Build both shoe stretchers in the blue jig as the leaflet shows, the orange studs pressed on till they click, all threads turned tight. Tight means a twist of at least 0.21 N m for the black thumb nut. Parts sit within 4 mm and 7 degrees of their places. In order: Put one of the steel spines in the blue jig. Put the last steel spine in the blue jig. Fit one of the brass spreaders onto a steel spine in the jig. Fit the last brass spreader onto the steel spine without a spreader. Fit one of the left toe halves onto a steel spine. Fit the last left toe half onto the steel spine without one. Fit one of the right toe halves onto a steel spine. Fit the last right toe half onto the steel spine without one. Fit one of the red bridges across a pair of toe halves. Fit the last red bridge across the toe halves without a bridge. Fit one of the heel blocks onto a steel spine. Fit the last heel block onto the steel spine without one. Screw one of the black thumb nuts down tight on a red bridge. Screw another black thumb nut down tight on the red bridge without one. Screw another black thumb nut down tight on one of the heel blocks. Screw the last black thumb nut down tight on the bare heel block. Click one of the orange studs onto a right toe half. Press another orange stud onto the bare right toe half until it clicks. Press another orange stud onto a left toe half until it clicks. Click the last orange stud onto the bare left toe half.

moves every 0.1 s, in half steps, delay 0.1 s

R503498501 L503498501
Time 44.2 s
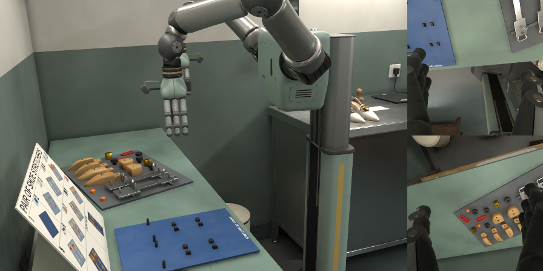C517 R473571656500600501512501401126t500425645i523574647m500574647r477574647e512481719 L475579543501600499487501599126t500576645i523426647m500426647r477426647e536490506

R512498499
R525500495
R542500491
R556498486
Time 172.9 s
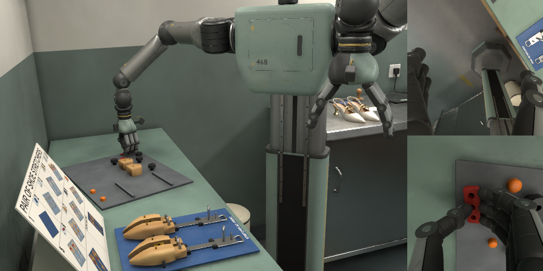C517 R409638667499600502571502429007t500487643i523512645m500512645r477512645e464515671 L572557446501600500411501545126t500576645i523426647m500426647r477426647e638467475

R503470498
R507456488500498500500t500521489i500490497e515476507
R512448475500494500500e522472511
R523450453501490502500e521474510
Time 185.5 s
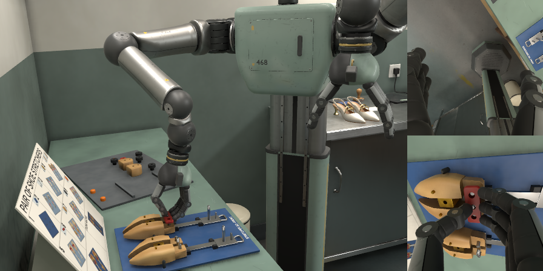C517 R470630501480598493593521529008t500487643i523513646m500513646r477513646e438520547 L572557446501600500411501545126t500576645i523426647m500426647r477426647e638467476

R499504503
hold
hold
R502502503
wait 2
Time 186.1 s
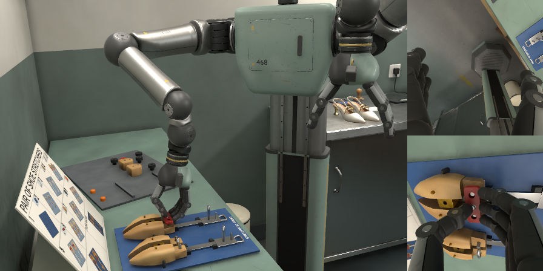C517 R470631501480598493593522529008t500487643i523513646m500513646r477513646e438521547 L572557446501600500411501545126t500576645i523426647m500426647r477426647e638467476

R502504503t500515492i500493497m500495498r500493497
R502506503t500503499i500499500m500499500r500499500
R502508503t500499500i500501500m500501500r500501500
hold
Rt500499500i500502500m500502500r500501500
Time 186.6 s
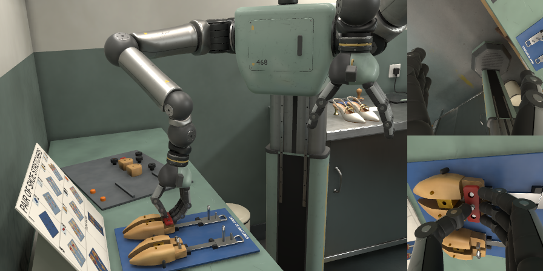C517 R470631501480598493593522529011t500485643i523514646m500514646r477513647e438521547 L572557446501600500411501545126t500576645i523426647m500426647r477426647e638467476

Rm500502500r500502500
R501494504t500497500i500504500m500504500r500504500
R502484503t500493501i500507500m500507500r500507500
R501486502t500491501
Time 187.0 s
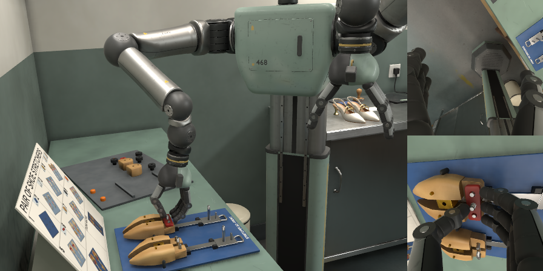C517 R470630501480598493593521529017t500482643i523517646m500517646r477517647e438520548 L572557446501600500411501545126t500576645i523426647m500426647r477426647e638467476

Rt500494501
Rt500498501
Rt500500501r500501500
Rt500500501i500501500r500501500
Rt500493503i500513503m500508502r500512503
Rt500475506i500534504m500524505r500532504
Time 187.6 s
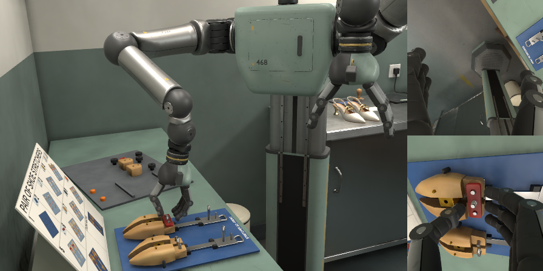C517 R470630501480598493593521529027t500477645i523522646m500522647r477521647e438520548 L572557446501600500411501545126t500576645i523426647m500426647r477426647e638467476

Rt500462504i500562495m500542503r500559496
Rt500456499i500567482m500545498r500563486
Ri500550480r500546484
Rt500477494
